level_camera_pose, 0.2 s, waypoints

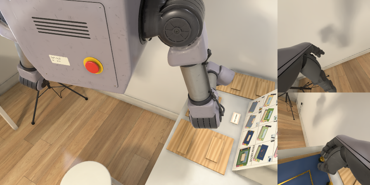R 306 837 785, 2 100 0, -28 1 96, 24, tips 15 28 124, 22 68 126, 5 66 125, -11 40 66, -27 37 59. L -373 726 1042, 0 100 0, -29 0 -96, 96, tips 15 12 123, 26 -105 124, 5 -106 125, -16 -106 122, -40 -102 103. Base. Camera 1619, -4 73 69, 100 5 0
R577709446502600500472501596024t500500500i500500500m500500500r500500500l500500500 L407682511500600500471500404096t500500500i500500500m500500500r500500500l500500500 B500500500

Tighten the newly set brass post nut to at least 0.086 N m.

R576709446500600500432500573022i500497499
